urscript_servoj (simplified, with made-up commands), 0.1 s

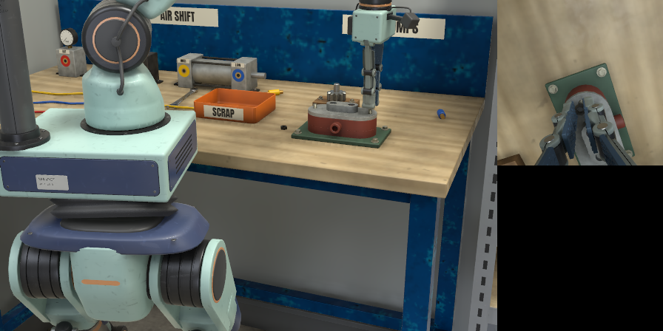R joints 75 40 34 93 -25 55 -103, 367 -413 90, 1 0 -100, -94 35 -1, 12. Torso joints 357. Camera -1048 -367 487, 92 14 -36, 14 -99 -2
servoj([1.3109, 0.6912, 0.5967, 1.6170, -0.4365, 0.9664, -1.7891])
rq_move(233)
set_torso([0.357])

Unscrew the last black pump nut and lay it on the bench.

servoj([1.3136, 0.6925, 0.5983, 1.5815, -0.4285, 0.9987, -1.8024])
rq_move(255)
